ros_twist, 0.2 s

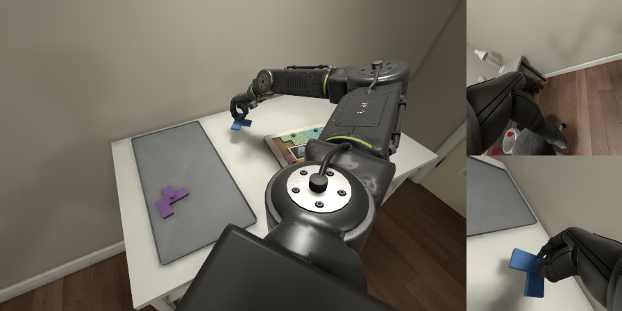R 387 -651 887, 5 -2 -100, 99 -16 5, 8, tips 13 31 104, 18 52 105, 3 50 105, -8 34 56, -18 33 50. L 282 412 1056, 0 0 -100, -100 0 0, 81, tips 13 10 103, 18 -89 104, 3 -90 105, -11 -90 102, -24 -88 86. Base. Head -61 46. Camera 90 -71 1366, 34 -61 -72, -87 -49 0

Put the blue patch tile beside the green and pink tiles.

right_twist: {linear: {x: -0.252, y: -0.024, z: -0.008}, angular: {x: 0.01, y: -0.07, z: 0.87}}
right_gripper: {position: 0.000}
right_thumb: {thumb_x: 0.000, thumb_y: 0.000, thumb_z: 0.000}
right_index: {index_x: 0.000, index_y: 0.000, index_z: 0.000}
right_middle: {middle_x: 0.000, middle_y: 0.000, middle_z: 0.000}
right_ring: {ring_x: 0.000, ring_y: 0.000, ring_z: 0.000}
right_little: {little_x: 0.000, little_y: 0.000, little_z: 0.000}
left_twist: {linear: {x: -0.002, y: 0.000, z: 0.001}, angular: {x: 0.00, y: 0.00, z: 0.00}}
left_gripper: {position: 0.081}
left_thumb: {thumb_x: 0.000, thumb_y: 0.000, thumb_z: 0.000}
left_index: {index_x: 0.000, index_y: 0.000, index_z: 0.000}
left_middle: {middle_x: 0.000, middle_y: 0.000, middle_z: 0.000}
left_ring: {ring_x: 0.000, ring_y: 0.000, ring_z: 0.000}
left_little: {little_x: 0.000, little_y: 0.000, little_z: 0.000}
cmd_vel: {linear: {x: 0.000, y: 0.000}, angular: {z: 0.00}}
head: {pan: 0.00, tilt: 0.00}
